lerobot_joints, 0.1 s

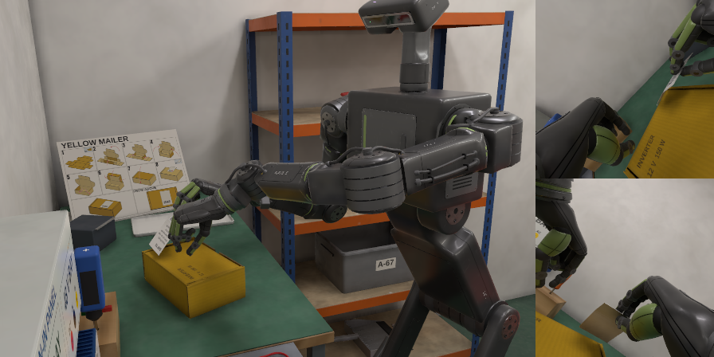R joints -13 21 7 127 -2 -21 23, 488 -296 167, 85 -2 -53, 53 0 85, 0, tips 15 39 124, 24 51 125, 6 52 125, -10 41 58, -22 41 53. L joints 85 5 -99 88 33 -53 74, 538 -156 139, 26 -16 -95, -81 50 -30, 2, tips 15 -34 124, 16 -59 125, 6 -43 75, -10 -41 66, -21 -39 59. Torso joints 456. Base. Camera 877 761 556, -50 -82 -27, -85 52 -3
{"right_j1.pos": -13.3, "right_j2.pos": 20.9, "right_j3.pos": 7.2, "right_j4.pos": 127.4, "right_j5.pos": -1.7, "right_j6.pos": -20.5, "right_j7.pos": 22.8, "right_grip.pos": 0, "right_thumb_x.pos": 15.4, "right_thumb_y.pos": 39.5, "right_thumb_z.pos": 123.6, "right_index_x.pos": 23.6, "right_index_y.pos": 51.4, "right_index_z.pos": 124.9, "right_middle_x.pos": 6.3, "right_middle_y.pos": 51.7, "right_middle_z.pos": 124.7, "right_ring_x.pos": -10.4, "right_ring_y.pos": 41.3, "right_ring_z.pos": 57.9, "right_little_x.pos": -21.8, "right_little_y.pos": 41.0, "right_little_z.pos": 52.7, "left_j1.pos": 85.5, "left_j2.pos": 4.8, "left_j3.pos": -99.2, "left_j4.pos": 87.7, "left_j5.pos": 32.8, "left_j6.pos": -53.4, "left_j7.pos": 74.5, "left_grip.pos": 2, "left_thumb_x.pos": 15.0, "left_thumb_y.pos": -34.5, "left_thumb_z.pos": 124.1, "left_index_x.pos": 16.0, "left_index_y.pos": -59.0, "left_index_z.pos": 124.9, "left_middle_x.pos": 6.2, "left_middle_y.pos": -43.3, "left_middle_z.pos": 74.6, "left_ring_x.pos": -9.6, "left_ring_y.pos": -40.5, "left_ring_z.pos": 66.1, "left_little_x.pos": -21.4, "left_little_y.pos": -39.2, "left_little_z.pos": 59.3, "t1.pos": 455.6, "forward.pos": 0.0, "left.pos": 0.0, "turn_left.pos": 0.0}

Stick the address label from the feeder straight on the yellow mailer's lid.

{"right_j1.pos": -15.1, "right_j2.pos": 23.0, "right_j3.pos": 3.4, "right_j4.pos": 129.9, "right_j5.pos": 0.2, "right_j6.pos": -19.1, "right_j7.pos": 22.7, "right_grip.pos": 0, "right_thumb_x.pos": 15.9, "right_thumb_y.pos": 44.0, "right_thumb_z.pos": 122.2, "right_index_x.pos": 22.3, "right_index_y.pos": 49.2, "right_index_z.pos": 124.2, "right_middle_x.pos": 5.7, "right_middle_y.pos": 49.9, "right_middle_z.pos": 123.7, "right_ring_x.pos": -10.6, "right_ring_y.pos": 41.5, "right_ring_z.pos": 57.8, "right_little_x.pos": -21.2, "right_little_y.pos": 40.2, "right_little_z.pos": 53.2, "left_j1.pos": 85.5, "left_j2.pos": 4.8, "left_j3.pos": -99.2, "left_j4.pos": 87.6, "left_j5.pos": 32.8, "left_j6.pos": -53.4, "left_j7.pos": 74.5, "left_grip.pos": 2, "left_thumb_x.pos": 15.7, "left_thumb_y.pos": -34.8, "left_thumb_z.pos": 124.0, "left_index_x.pos": 15.9, "left_index_y.pos": -59.5, "left_index_z.pos": 125.0, "left_middle_x.pos": 6.2, "left_middle_y.pos": -43.1, "left_middle_z.pos": 74.5, "left_ring_x.pos": -9.7, "left_ring_y.pos": -40.7, "left_ring_z.pos": 65.6, "left_little_x.pos": -20.7, "left_little_y.pos": -39.3, "left_little_z.pos": 58.8, "t1.pos": 455.6, "forward.pos": 0.0, "left.pos": -0.1, "turn_left.pos": 0.0}
